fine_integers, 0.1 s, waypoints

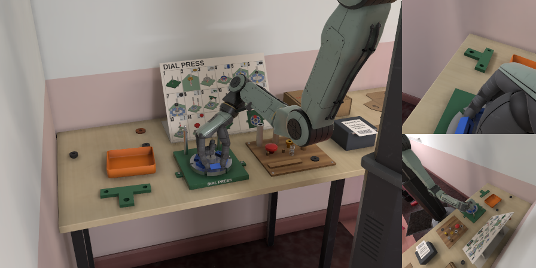R 509 106 836, -35 12 -93, 30 95 0, 17, tips 21 30 149, 20 80 151, 8 52 89, -13 48 80. Base. Camera -510 768 1588, 76 -46 -47, -52 -85 -1
50922,10643,83590,-4251,-27307,-868,1723,2075,2972,14899,2016,7996,15073,815,5213,8940,-1322,4839,7980,0,0,0

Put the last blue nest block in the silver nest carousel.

50931,10646,83470,-4330,-27318,-873,223,2044,3973,14697,2164,7176,14858,815,5214,8691,-1322,4839,7731,-24,0,2
